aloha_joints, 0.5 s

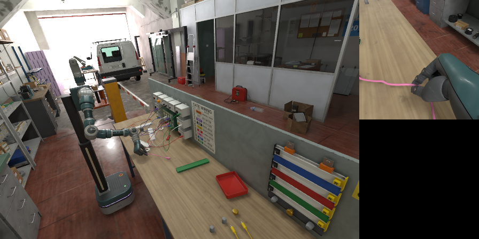R joints -17 47 3 88 -2 -79 153, 344 -610 905, 46 -37 -81, -67 -74 -4, 0, tips 17 40 125, 21 51 126, 6 45 63, -10 43 56, -22 41 51. Torso joints 885. Base. Camera 87 -1814 1763, 40 80 -44, 86 -49 -11
[-0.295, 0.817, 0.060, 1.544, -0.031, -1.384, 2.677, 0.00, 0.017, 0.040, 0.125, 0.021, 0.051, 0.126, 0.006, 0.045, 0.063, -0.010, 0.043, 0.056, -0.022, 0.041, 0.051, 0.885, 0.000, 0.000, 0.000]

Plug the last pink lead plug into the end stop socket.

[-0.302, 0.733, 0.074, 1.510, -0.112, -1.338, 2.674, 0.00, 0.017, 0.055, 0.120, 0.020, 0.036, 0.120, 0.007, 0.045, 0.063, -0.010, 0.043, 0.056, -0.021, 0.041, 0.052, 0.886, 0.000, 0.000, 0.000]
